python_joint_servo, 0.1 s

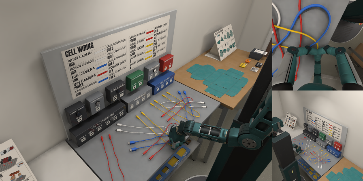R joints 82 -2 77 -24 -40 -142, 97 -336 2, 0 -1 -100, 28 96 -1, 0, tips 0 -8 138, 7 4 140, -5 3 140. Torso joints 839. Base. Camera 803 -62 976, -61 -51 -61, -64 77 1
arm.servo_j([1.432, -0.030, 1.348, -0.425, -0.702, -2.478])
arm.gripper.move(0.000)
arm.move_thumb(0.000, -0.008, 0.138)
arm.move_index(0.007, 0.004, 0.140)
arm.move_middle(-0.005, 0.003, 0.140)
torso.move(0.839)
base.move(0.000, 0.000, 0.000)

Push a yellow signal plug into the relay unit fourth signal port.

arm.servo_j([1.431, -0.029, 1.330, -0.431, -0.694, -2.468])
arm.move_thumb(0.000, 0.001, 0.129)
arm.move_index(-0.010, -0.006, 0.125)
arm.move_middle(0.011, -0.006, 0.124)
base.move(0.000, 0.000, 0.001)
